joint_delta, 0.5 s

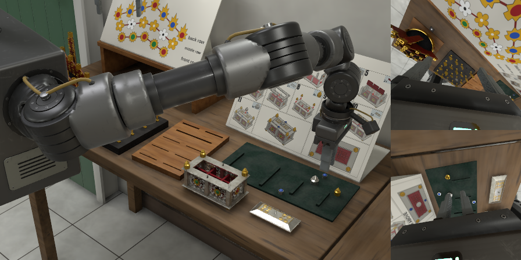R joints 109 30 -132 63 -69 29 14, 633 -407 99, -1 1 -100, -95 -31 1, 22. L joints 143 27 -143 96 -62 43 -173, 535 318 288, 0 0 -100, 64 -77 0, 110. Torso joints 621. Base. Camera -223 -975 788, 54 66 -52, 78 -63 1

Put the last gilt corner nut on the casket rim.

R403461505331511519348500 L501500500500499501499500 T499
